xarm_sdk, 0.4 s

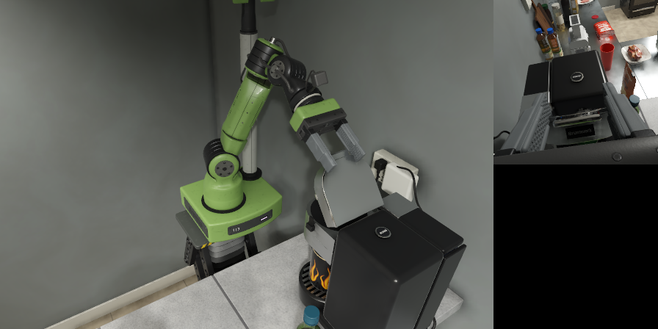R 496 29 1509, 88 -1 -48, -1 -100 0, 61. Camera 922 -434 1897, -72 42 -55, 51 86 -1
arm.set_servo_cartesian([495.9, 28.7, 1508.7, -180.0, -61.2, -0.7])
arm.set_gripper_position(555)

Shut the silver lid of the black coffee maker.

arm.set_servo_cartesian([463.0, 29.3, 1458.6, -179.9, -55.8, -0.1])
